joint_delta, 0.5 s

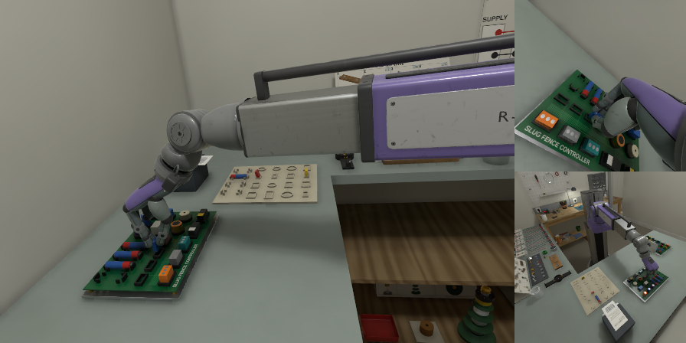R joints -1 86 141 9 -50 -16, 775 51 55, 0 -1 -100, 97 23 0, 3, tips 15 38 121, 23 56 121, 6 55 123, -8 29 64, -17 31 56. Torso joints 649. Base. Camera 380 432 376, 37 -85 -38, -93 -36 -10

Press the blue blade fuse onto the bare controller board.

R502498499504502496497t501516493i499493498m500492496r500500498l501500502 B500500500
